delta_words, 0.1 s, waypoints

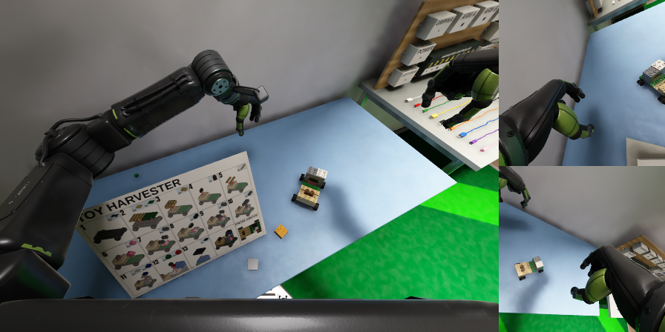R 358 243 304, 0 100 -1, -17 1 99, 27, tips 15 17 124, 15 76 125, 6 43 74, -10 41 66, -21 39 60. L -5 409 449, 1 100 -5, -51 -4 -86, 60, tips 15 -10 124, 23 -85 126, 6 -84 125, -10 -40 66, -21 -39 60. Base. Head 0 54. Camera 1416, 0 81 59, 100 0 0

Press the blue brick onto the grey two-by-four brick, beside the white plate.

R right 1 cw 1 open 1t500500500i500500500m500500499r500500499l501500500 L left 65 down 36 near 26 tipnear 1 cw 2 tipright 1 close 10t500495500i500503500m500503500r500500499l500500499 B500500500 E501499
